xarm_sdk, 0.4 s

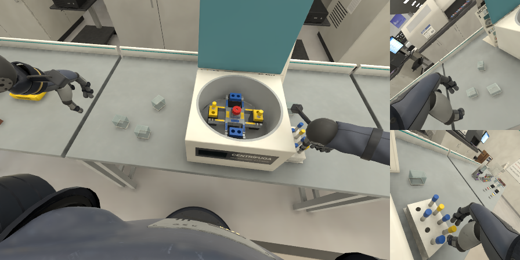R 479 -344 97, 0 0 -100, 57 -82 0, 29, tips 14 25 125, 24 69 125, 7 69 125, -10 40 66, -21 39 60. L 380 420 279, 0 0 -100, -99 -15 0, 44, tips 15 -17 124, 24 -76 126, 7 -76 125, -10 -40 66, -21 -39 59. Base. Camera 117 14 665, 51 11 -85, 21 -98 0
right.set_servo_cartesian([478.8, -343.7, 97.2, 179.8, 0.1, 34.8])
right.set_gripper_position(252)
right.move_thumb(14.4, 25.0, 124.5)
right.move_index(23.7, 68.5, 125.3)
right.move_middle(6.7, 68.6, 124.9)
right.move_ring(-10.0, 40.1, 65.9)
right.move_little(-21.2, 39.3, 59.8)
left.set_servo_cartesian([380.2, 419.6, 278.8, -179.7, 0.2, -81.4])
left.set_gripper_position(385)
left.move_thumb(14.6, -17.4, 124.2)
left.move_index(23.9, -75.9, 125.6)
left.move_middle(6.7, -75.9, 125.2)
left.move_ring(-9.9, -40.1, 66.0)
left.move_little(-21.4, -39.0, 59.5)
base.move(0.0, 0.0, 0.0)

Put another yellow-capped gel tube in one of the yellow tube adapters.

right.set_servo_cartesian([479.8, -342.2, 96.1, 180.3, -0.1, 34.8])
right.set_gripper_position(83)
right.move_thumb(15.1, 33.4, 124.0)
right.move_index(23.7, 61.1, 125.3)
right.move_middle(6.7, 61.7, 125.0)
right.move_ring(-10.1, 40.2, 65.8)
right.move_little(-21.5, 39.6, 59.8)
left.set_servo_cartesian([380.3, 419.7, 278.6, -179.7, 0.2, -81.4])
left.set_gripper_position(384)
left.move_thumb(14.7, -17.5, 124.2)
left.move_index(23.9, -76.0, 125.9)
left.move_middle(6.6, -75.2, 125.5)
left.move_ring(-9.9, -40.1, 65.7)
left.move_little(-20.7, -39.2, 59.0)
